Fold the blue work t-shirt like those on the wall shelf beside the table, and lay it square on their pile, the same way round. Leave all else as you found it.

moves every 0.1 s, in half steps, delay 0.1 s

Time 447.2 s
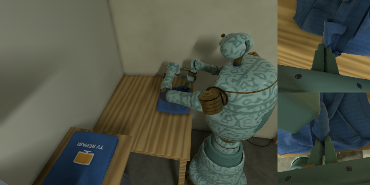C540 R566739533467594493521514597007e649719547 L528740548475594523470515406003e522693466

R506536518 L506538520
R506538516498500496500 L506536518502502500500
R506536514498500496500 L506536516
R504532512 L504536514
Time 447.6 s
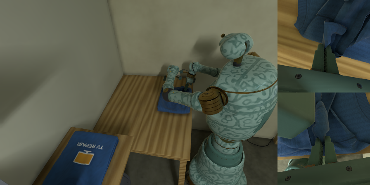C540 R567746536470595492522515596007e651722545 L529747551475594524469515406003e525695468

R504530512498500498500 L504532512502500500500
R504520508 L504518506
L502506502
L500498500502500500500
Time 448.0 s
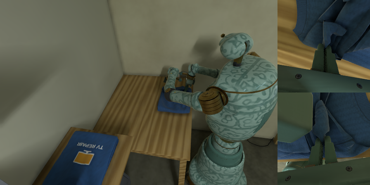C540 R568751539471595490522517596007e653723543 L529753553475594524469516406003e529697469

hold
hold
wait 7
R502500504 L502500504
R504500510 L504500510
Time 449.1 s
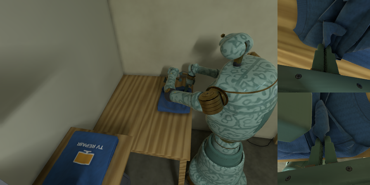C540 R568751538471595490522516596007e653723543 L529753553475594525469516406003e529697469

R504500514 L506498514
R504498512500500500504 L504498514500500500510
R502498508 L502498508500500500506
hold
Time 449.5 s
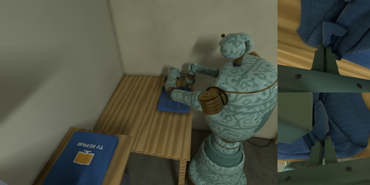C540 R568751541471595490522517596009e653723544 L530753556475594524469516406011e531696472

hold
R500498498500500500510 L500500498502500500510
hold
R500498498500500500511 L500500498500500500509
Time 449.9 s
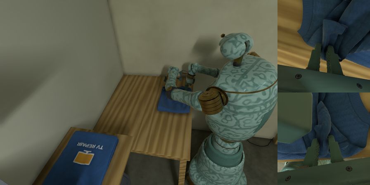C540 R568751541471595490522517596021e653723544 L530753556475594525469517406019e531696472

L500498500
R502498500 L500496500
R502488502 L502488502
R502478504 L502478502
